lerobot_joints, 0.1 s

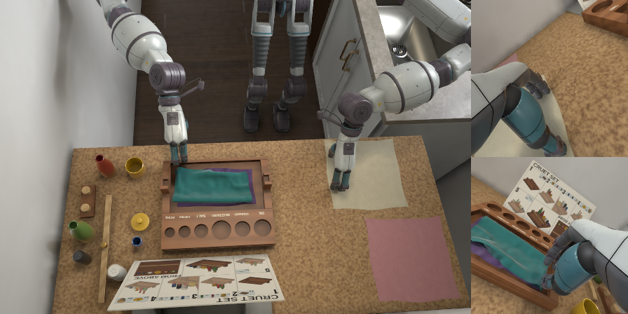R joints 66 81 -40 119 48 -48 46, 713 -427 113, 29 2 -96, 95 3 29, 18, tips 21 38 153, 30 77 155, 6 77 154. L joints 116 43 -101 113 47 -70 80, 740 94 19, 1 1 -100, -100 1 -1, 101, tips 21 3 153, 30 -118 154, 6 -118 154. Torso joints 436. Base. Camera 1215 -303 1214, -40 4 -91, 3 100 3
{"right_j1.pos": 65.9, "right_j2.pos": 80.8, "right_j3.pos": -40.2, "right_j4.pos": 119.1, "right_j5.pos": 48.1, "right_j6.pos": -48.4, "right_j7.pos": 46.0, "right_grip.pos": 15, "right_thumb_x.pos": 21.3, "right_thumb_y.pos": 38.3, "right_thumb_z.pos": 153.3, "right_index_x.pos": 29.8, "right_index_y.pos": 77.1, "right_index_z.pos": 154.5, "right_middle_x.pos": 5.9, "right_middle_y.pos": 77.1, "right_middle_z.pos": 154.5, "left_j1.pos": 116.2, "left_j2.pos": 43.0, "left_j3.pos": -100.9, "left_j4.pos": 113.2, "left_j5.pos": 46.6, "left_j6.pos": -70.0, "left_j7.pos": 80.5, "left_grip.pos": 84, "left_thumb_x.pos": 21.4, "left_thumb_y.pos": 2.7, "left_thumb_z.pos": 153.1, "left_index_x.pos": 30.1, "left_index_y.pos": -118.3, "left_index_z.pos": 154.4, "left_middle_x.pos": 5.8, "left_middle_y.pos": -118.2, "left_middle_z.pos": 154.1, "t1.pos": 436.4, "forward.pos": 0.0, "left.pos": 0.0, "turn_left.pos": 0.0}

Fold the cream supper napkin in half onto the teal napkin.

{"right_j1.pos": 65.9, "right_j2.pos": 80.8, "right_j3.pos": -40.2, "right_j4.pos": 119.0, "right_j5.pos": 48.2, "right_j6.pos": -48.3, "right_j7.pos": 46.0, "right_grip.pos": 15, "right_thumb_x.pos": 21.1, "right_thumb_y.pos": 37.8, "right_thumb_z.pos": 152.6, "right_index_x.pos": 29.8, "right_index_y.pos": 77.9, "right_index_z.pos": 154.3, "right_middle_x.pos": 5.9, "right_middle_y.pos": 77.0, "right_middle_z.pos": 154.5, "left_j1.pos": 115.4, "left_j2.pos": 40.9, "left_j3.pos": -100.4, "left_j4.pos": 113.1, "left_j5.pos": 45.8, "left_j6.pos": -71.3, "left_j7.pos": 82.2, "left_grip.pos": 84, "left_thumb_x.pos": 25.6, "left_thumb_y.pos": 2.2, "left_thumb_z.pos": 153.7, "left_index_x.pos": 30.2, "left_index_y.pos": -118.5, "left_index_z.pos": 154.3, "left_middle_x.pos": 6.0, "left_middle_y.pos": -118.3, "left_middle_z.pos": 154.8, "t1.pos": 436.2, "forward.pos": 0.1, "left.pos": 0.0, "turn_left.pos": 0.0}
